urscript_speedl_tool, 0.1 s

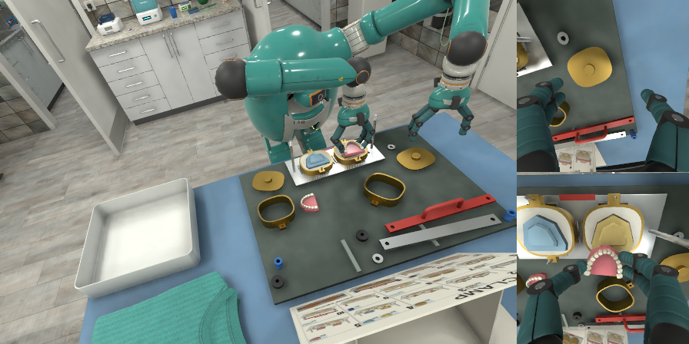R 180 587 659, 0 100 -3, 96 1 28, 45, tips 0 -31 144, 12 30 146, -12 33 146. L 409 560 635, -1 100 0, 99 1 -10, 112, tips 0 65 145, 12 -64 146, -12 -64 147. Base. Camera 686, -13 70 71, 98 18 0

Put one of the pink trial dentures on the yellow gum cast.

speedl(in_tool([0.038, 0.041, 0.048, -0.04, 0.01, -0.51]), a=5) # right
rq_move(194) # right
set_thumb([0.000, 0.000, 0.000]) # right
set_index([0.000, 0.000, 0.000]) # right
set_middle([0.000, 0.000, 0.000]) # right
speedl(in_tool([0.000, 0.000, 0.000, 0.00, 0.00, 0.00]), a=5) # left
rq_move(29) # left
set_thumb([0.000, 0.000, 0.000]) # left
set_index([0.000, 0.000, 0.000]) # left
set_middle([0.000, 0.000, 0.000]) # left
set_base([0.000, 0.000, 0.00])
